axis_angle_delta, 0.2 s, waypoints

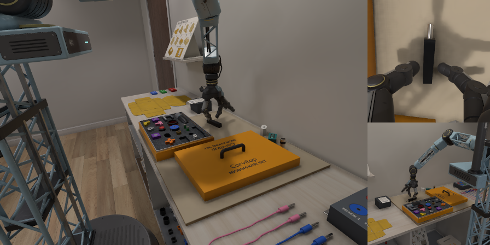R 715 277 817, 2 1 -100, 94 33 2, 32, tips 0 -29 176, 30 125 157, 0 26 178, -30 122 160. Base. Camera 353 -745 1242, 17 91 -39, 97 -22 -9

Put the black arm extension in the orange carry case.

position: 0.0 0.0 -1.3; rotation: 0.05 -0.31 0.95 0.1; gripper: 2.9; thumb: 0.0 0.1 0.0; index: 0.0 0.0 0.0; middle: 0.0 -0.3 0.0; ring: 0.0 0.3 -0.3
base: 0.0 0.0 0.0
